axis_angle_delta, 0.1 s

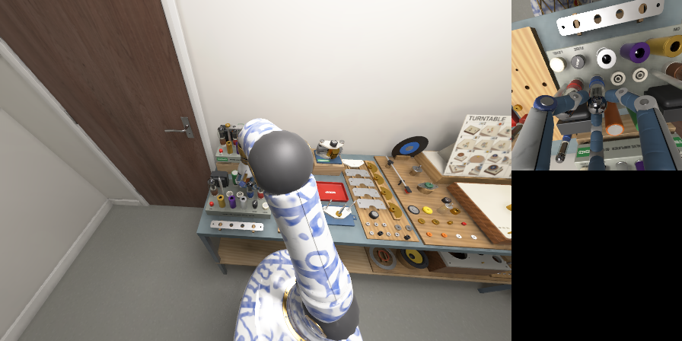R 474 205 1016, 0 0 -100, 66 75 0, 28, tips 0 -22 145, 20 11 145, -19 11 145. Base. Head 3 48. Camera 19 155 1614, 67 4 -74, 5 -100 0

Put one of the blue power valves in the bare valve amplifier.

position: 0.0 0.0 0.6; gripper: 2.7; thumb: 0.0 0.0 0.0; index: 0.0 0.0 0.0; middle: 0.2 0.0 -0.1
base: 0.0 0.0 0.0
